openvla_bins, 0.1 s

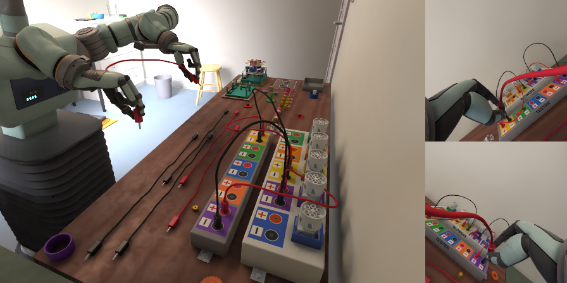R -152 -58 497, 48 74 48, 83 -20 -52, 2, tips 12 29 104, 13 49 105, 5 38 53. L -52 -182 702, 32 94 15, -83 20 52, 2, tips 13 -29 104, 13 -50 105, 6 -38 52. Base. Camera 437, -1 -86 -51

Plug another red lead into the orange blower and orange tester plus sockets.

128 128 128 128 128 128 0 128 128 128 128 128 128 128 128 128 127 128 128 128 128 128 0 128 128 128 128 128 128 128 128 128 129 128 128
